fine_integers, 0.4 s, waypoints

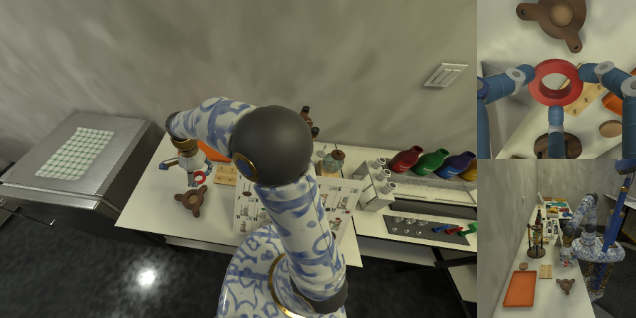R 341 362 198, 0 0 -100, 100 4 0, 49, tips 0 -33 146, 29 16 146, -28 16 146. Base. Head 8 53. Camera 13 162 774, 59 8 -80, 14 -99 0
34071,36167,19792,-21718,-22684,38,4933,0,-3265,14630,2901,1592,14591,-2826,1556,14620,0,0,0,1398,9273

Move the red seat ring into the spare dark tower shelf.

31361,40463,9069,-21642,-22697,-48,3480,0,-1584,14065,1165,350,13891,-980,227,13812,-11,-5,0,1394,9269
